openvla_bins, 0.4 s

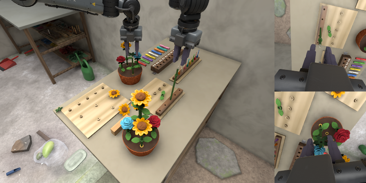R -24 -193 745, 2 71 71, -100 -5 7, 35. L 168 -124 598, 0 72 70, -75 -46 47, 24. Base. Camera 601, -2 -70 -71

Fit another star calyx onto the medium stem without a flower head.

128 132 133 128 128 128 81 128 128 128 128 128 128 66 128 128 128
